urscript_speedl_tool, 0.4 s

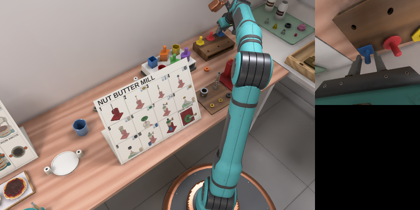R 363 926 1238, -18 89 41, -92 0 -40, 35. Base. Camera 1006, 0 80 60, 100 0 0

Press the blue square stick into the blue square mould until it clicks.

speedl(in_tool([-0.001, 0.000, 0.003, 0.00, 0.00, 0.00]), a=5)
rq_move(231)
set_base([0.000, 0.000, 0.000])
